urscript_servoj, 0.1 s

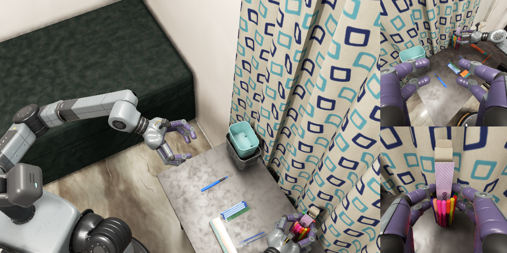R joints -41 20 67 104 -97 35 -130, 381 -801 131, 84 -45 -31, -48 -88 0, 31, tips 22 -24 178, 22 25 179, -22 39 176, -22 -39 175. L joints 75 11 -67 96 -98 53 -96, 469 -348 308, 8 -85 -53, -100 -10 0, 60, tips 22 39 166, 22 -40 166, -22 -40 166, -22 39 166. Torso joints 517. Camera -129 -592 1450, 51 20 -84, 31 -95 -4
servoj([-0.7116, 0.3540, 1.1752, 1.8150, -1.6885, 0.6065, -2.2602]) # right
rq_move(203) # right
set_thumb([0.022, -0.024, 0.178]) # right
set_index([0.022, 0.025, 0.179]) # right
set_middle([-0.022, 0.039, 0.176]) # right
set_ring([-0.022, -0.039, 0.175]) # right
servoj([1.3104, 0.1931, -1.1705, 1.6789, -1.7136, 0.9238, -1.6668]) # left
rq_move(155) # left
set_thumb([0.022, 0.039, 0.166]) # left
set_index([0.022, -0.040, 0.166]) # left
set_middle([-0.022, -0.040, 0.166]) # left
set_ring([-0.022, 0.039, 0.166]) # left
set_torso([0.517])

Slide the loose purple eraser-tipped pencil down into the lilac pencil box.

servoj([-0.7116, 0.3545, 1.1748, 1.8145, -1.6893, 0.6064, -2.2598]) # right
rq_move(192) # right
set_thumb([0.022, -0.029, 0.178]) # right
set_index([0.022, 0.029, 0.179]) # right
set_middle([-0.022, 0.043, 0.176]) # right
set_ring([-0.022, -0.043, 0.175]) # right
set_index([0.022, -0.039, 0.166]) # left
